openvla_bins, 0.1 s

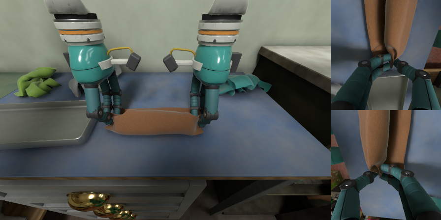R 80 11 275, 0 80 60, -1 -60 80, 1, tips 0 -24 144, 12 -4 144, -12 -7 143. L -127 7 278, 0 79 61, 0 61 -79, 0, tips 0 23 144, 12 5 144, -12 5 144. Base. Head 0 43. Camera 1049, 0 -73 -68

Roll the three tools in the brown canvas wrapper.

128 128 128 128 128 128 0 128 128 128 128 128 128 128 128 128 128 128 128 128 128 128 0 128 128 128 128 128 128 128 128 128 128 128 128 128 128
